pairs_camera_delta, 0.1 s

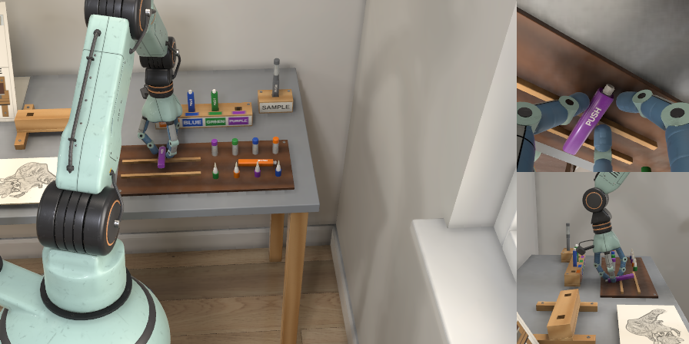R -229 -58 1745, -1 85 52, 100 -3 6, 31, tips 0 -23 146, 20 12 147, -20 12 147. Base. Camera 2015, 1 -71 -70

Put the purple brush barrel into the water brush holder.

position x=+0 y=+2 z=+2 rotation rx=+0.0 ry=-0.4 rz=-0.3 grip=+1 thumb thumb_x=+0 thumb_y=+0 thumb_z=+0 middle middle_x=+0 middle_y=+1 middle_z=+0
